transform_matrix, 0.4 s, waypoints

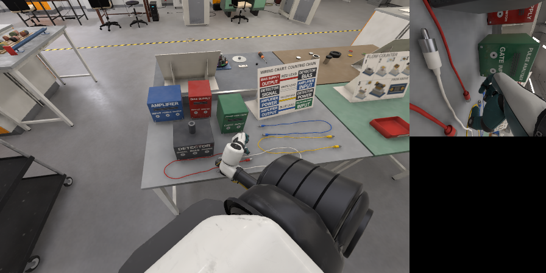R 258 -491 892, -31 -67 -67, 91 -42 0, 19, tips 17 23 106, 17 71 108, 6 44 74, -10 40 66, -21 39 60. Base. Head -38 52. Camera 49 -51 1536, 48 -38 -79, -62 -79 0
matrix: 0.277 0.909 -0.311 0.258 0.610 -0.417 -0.674 -0.491 -0.743 -0.003 -0.670 0.892; gripper: 0.019; thumb: 0.017 0.023 0.106; index: 0.017 0.071 0.108; middle: 0.006 0.044 0.074; ring: -0.010 0.040 0.066; little: -0.021 0.039 0.060
base: 0.000 0.000 0.000
head: -0.665 0.907

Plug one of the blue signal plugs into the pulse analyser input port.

matrix: 0.293 0.902 -0.318 0.262 0.602 -0.433 -0.671 -0.487 -0.743 0.005 -0.670 0.864; gripper: 0.010; thumb: 0.017 0.028 0.106; index: 0.018 0.062 0.108; ring: -0.010 0.040 0.067; little: -0.021 0.038 0.060
